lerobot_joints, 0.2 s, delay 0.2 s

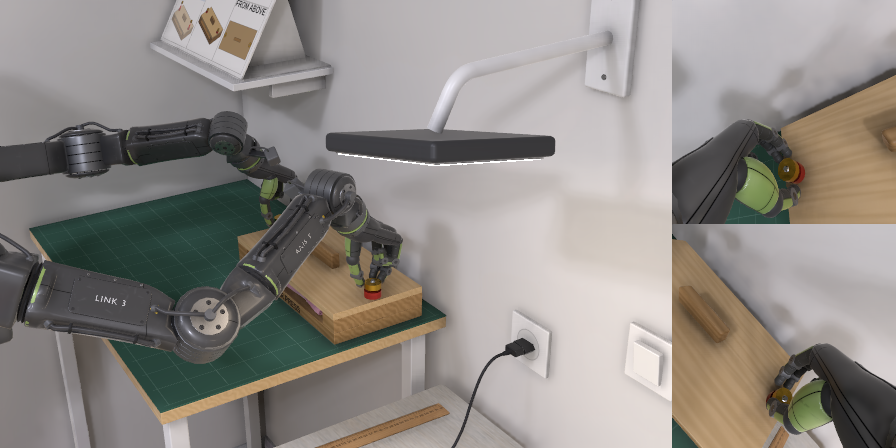R joints 66 24 -37 66 46 -78 6, 673 -201 93, 0 1 -100, 96 28 0, 20, tips 21 32 123, 23 66 126, 6 68 126, -10 42 60, -21 40 54. L joints 80 18 -71 65 43 -81 58, 672 126 90, -1 0 -100, -97 -25 1, 36, tips 14 -21 124, 24 -73 125, 6 -72 125, -10 -40 66, -21 -39 60. Torso joints 407. Base. Camera -63 -1379 805, 45 79 -40, 86 -51 -3
{"right_j1.pos": 65.7, "right_j2.pos": 23.9, "right_j3.pos": -37.1, "right_j4.pos": 66.2, "right_j5.pos": 45.6, "right_j6.pos": -77.5, "right_j7.pos": 5.9, "right_grip.pos": 20, "right_thumb_x.pos": 21.1, "right_thumb_y.pos": 32.0, "right_thumb_z.pos": 123.3, "right_index_x.pos": 23.3, "right_index_y.pos": 65.7, "right_index_z.pos": 125.5, "right_middle_x.pos": 6.4, "right_middle_y.pos": 67.6, "right_middle_z.pos": 125.9, "right_ring_x.pos": -10.2, "right_ring_y.pos": 41.6, "right_ring_z.pos": 60.2, "right_little_x.pos": -21.0, "right_little_y.pos": 40.2, "right_little_z.pos": 54.4, "left_j1.pos": 80.2, "left_j2.pos": 18.1, "left_j3.pos": -70.6, "left_j4.pos": 65.3, "left_j5.pos": 43.3, "left_j6.pos": -81.0, "left_j7.pos": 58.2, "left_grip.pos": 37, "left_thumb_x.pos": 14.4, "left_thumb_y.pos": -21.5, "left_thumb_z.pos": 123.9, "left_index_x.pos": 23.6, "left_index_y.pos": -72.5, "left_index_z.pos": 125.4, "left_middle_x.pos": 6.4, "left_middle_y.pos": -72.4, "left_middle_z.pos": 125.1, "left_ring_x.pos": -9.5, "left_ring_y.pos": -40.3, "left_ring_z.pos": 66.2, "left_little_x.pos": -21.0, "left_little_y.pos": -39.2, "left_little_z.pos": 59.9, "t1.pos": 406.8, "forward.pos": 0.0, "left.pos": 0.0, "turn_left.pos": 0.0}

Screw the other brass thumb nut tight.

{"right_j1.pos": 66.8, "right_j2.pos": 24.4, "right_j3.pos": -35.5, "right_j4.pos": 61.0, "right_j5.pos": 54.4, "right_j6.pos": -76.4, "right_j7.pos": -11.5, "right_grip.pos": 39, "right_thumb_x.pos": 14.9, "right_thumb_y.pos": 20.6, "right_thumb_z.pos": 124.4, "right_index_x.pos": 23.3, "right_index_y.pos": 71.9, "right_index_z.pos": 125.8, "right_middle_x.pos": 6.4, "right_middle_y.pos": 73.6, "right_middle_z.pos": 125.1, "right_ring_x.pos": -10.2, "right_ring_y.pos": 40.2, "right_ring_z.pos": 66.1, "right_little_x.pos": -21.1, "right_little_y.pos": 39.7, "right_little_z.pos": 57.4, "left_j1.pos": 80.2, "left_j2.pos": 18.1, "left_j3.pos": -70.6, "left_j4.pos": 65.3, "left_j5.pos": 43.3, "left_j6.pos": -81.0, "left_j7.pos": 58.1, "left_grip.pos": 38, "left_thumb_x.pos": 14.6, "left_thumb_y.pos": -21.5, "left_thumb_z.pos": 123.9, "left_index_x.pos": 23.4, "left_index_y.pos": -73.0, "left_index_z.pos": 125.0, "left_middle_x.pos": 6.3, "left_middle_y.pos": -72.7, "left_middle_z.pos": 125.2, "left_ring_x.pos": -9.6, "left_ring_y.pos": -40.4, "left_ring_z.pos": 66.2, "left_little_x.pos": -20.8, "left_little_y.pos": -39.2, "left_little_z.pos": 60.0, "t1.pos": 406.8, "forward.pos": -0.1, "left.pos": 0.0, "turn_left.pos": 0.0}
